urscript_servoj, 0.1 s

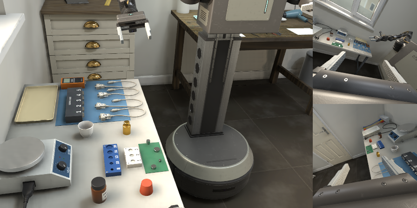R joints 66 142 -107 143 10 3 -95, 257 -526 266, 91 4 -41, -2 -99 -15, 96. L joints 73 32 -41 104 -63 32 -92, 477 36 406, -23 -94 -26, -96 17 23, 110. Torso joints 687. Camera 1344 -700 643, -83 21 -52, 21 98 5
servoj([1.1497, 2.4868, -1.8656, 2.5037, 0.1672, 0.0459, -1.6622]) # right
rq_move(32) # right
servoj([1.2712, 0.5545, -0.7130, 1.8221, -1.1014, 0.5667, -1.6136]) # left
rq_move(0) # left
set_torso([0.687])

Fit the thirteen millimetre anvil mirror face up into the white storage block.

servoj([1.1365, 2.3290, -1.8247, 2.4941, 0.1463, -0.1459, -1.6166]) # right
rq_move(53) # right
servoj([1.2719, 0.5537, -0.7147, 1.8180, -1.1019, 0.5674, -1.6160]) # left
